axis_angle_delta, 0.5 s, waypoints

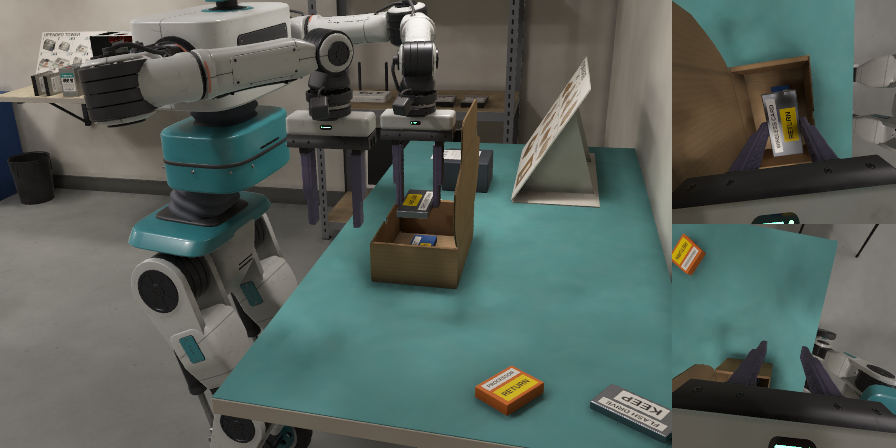R 396 -278 973, 0 0 -100, -100 -9 0, 62. L 460 -32 923, 0 0 -100, -100 -9 0, 57. Base. Camera 804 -1227 1379, -37 85 -38, 92 38 -5

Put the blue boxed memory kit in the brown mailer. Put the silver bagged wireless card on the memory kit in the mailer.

right position: 0.0 0.0 0.0
left position: 0.1 0.2 -5.9; rotation: 0.04 -0.01 -1.00 0.2; gripper: 5.4
base: 0.0 0.0 0.0
